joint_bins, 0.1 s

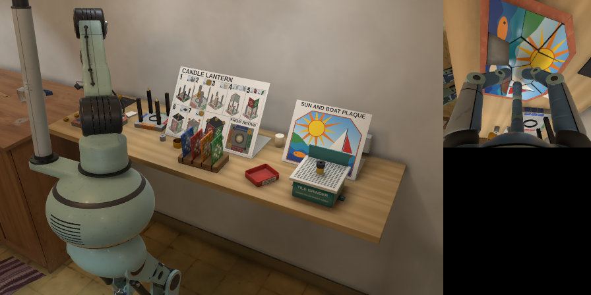R joints -44 46 81 -7 48 66, 407 415 61, 0 1 -100, 95 -30 0, 20, tips 0 -20 146, 15 9 145, -14 8 145. Torso joints 285. Base. Camera -868 -815 848, 78 38 -51, 43 -90 -2

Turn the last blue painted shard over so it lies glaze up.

134 130 121 129 132 88 105 128 127 128 129 129 128 127 129 128 128 128 128 128
